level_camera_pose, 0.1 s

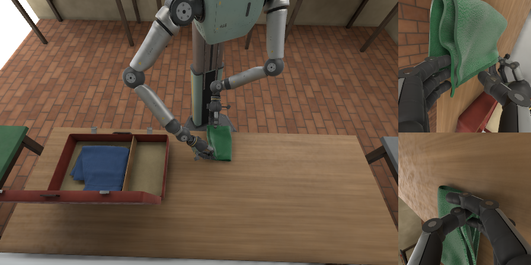R 81 1053 479, 67 72 -17, -74 67 -10, 0, tips 0 5 141, 23 -16 138, 0 16 148, -23 7 142. L 104 1044 680, -3 64 -76, 7 -76 -64, 40, tips 0 30 145, 23 -28 147, 0 -28 147, -23 -28 146. Base. Camera 1100, 1 86 51, 100 -1 0
R520763370567572483426567490000t500500500i500500500m500500500r500500500 L526761420497564424507424436040t500500500i500500500m500500500r500500500 B500500500

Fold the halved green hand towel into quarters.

R520763370568572483426567490000t500521483m500475490r500498499 L526761423497564424507424436040
